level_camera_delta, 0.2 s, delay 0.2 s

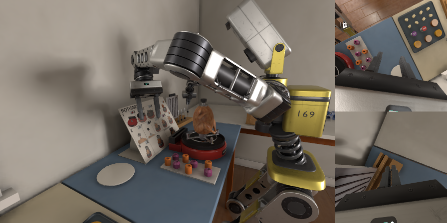R 167 267 1348, -4 86 50, 100 0 9, 5. L -66 146 534, 15 91 -38, -94 0 -35, 48. Base. Camera 435, -1 24 97, 100 3 0

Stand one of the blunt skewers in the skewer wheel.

R499431450499521500495 L500500500 B500500500
